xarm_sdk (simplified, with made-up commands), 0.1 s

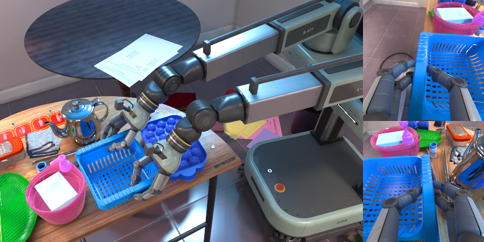R 875 92 799, 76 22 -62, 28 -96 0, 7, tips 0 -10 144, 12 23 146, -12 5 142. L 826 255 798, 73 22 -65, 29 -96 0, 9, tips 0 13 144, 12 -21 146, -12 -5 142. Camera 829 718 1472, -18 -69 -70, -97 26 -1
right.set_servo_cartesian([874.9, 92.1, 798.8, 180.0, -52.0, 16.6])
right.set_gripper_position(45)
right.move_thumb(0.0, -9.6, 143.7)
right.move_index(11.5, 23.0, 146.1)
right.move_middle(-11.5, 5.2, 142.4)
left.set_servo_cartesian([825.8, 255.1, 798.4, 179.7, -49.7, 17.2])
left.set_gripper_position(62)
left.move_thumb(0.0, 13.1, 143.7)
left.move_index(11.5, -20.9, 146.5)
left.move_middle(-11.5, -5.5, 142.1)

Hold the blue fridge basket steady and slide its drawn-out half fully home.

right.set_servo_cartesian([873.8, 97.3, 798.8, 179.8, -51.9, 17.0])
right.set_gripper_position(0)
right.move_thumb(0.0, 9.1, 133.0)
right.move_index(11.5, 0.9, 138.0)
right.move_middle(-11.5, 0.7, 140.8)
left.set_servo_cartesian([828.1, 247.5, 798.3, 179.9, -49.6, 16.7])
left.set_gripper_position(0)
left.move_thumb(0.0, -5.3, 134.1)
left.move_index(11.5, 3.4, 137.3)
left.move_middle(-11.5, -1.9, 140.8)
